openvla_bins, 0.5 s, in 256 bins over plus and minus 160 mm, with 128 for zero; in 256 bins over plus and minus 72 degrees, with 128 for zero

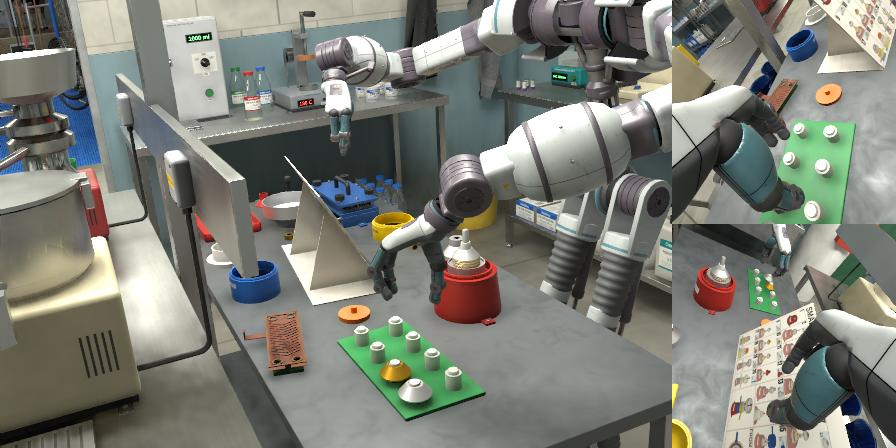R 23 -207 1805, 9 94 34, -11 35 -93, 26, tips 22 26 153, 22 90 155, 9 54 92. L 143 126 1289, 8 94 34, 88 9 -46, 69, tips 21 -13 153, 34 -103 155, 9 -103 155. Base. Camera 716, -9 -94 -34

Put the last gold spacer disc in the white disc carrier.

128 128 128 128 128 128 57 128 128 128 128 128 128 128 128 128 96 167 88 128 121 125 150 128 128 128 128 128 128 128 128 128 128 128 128
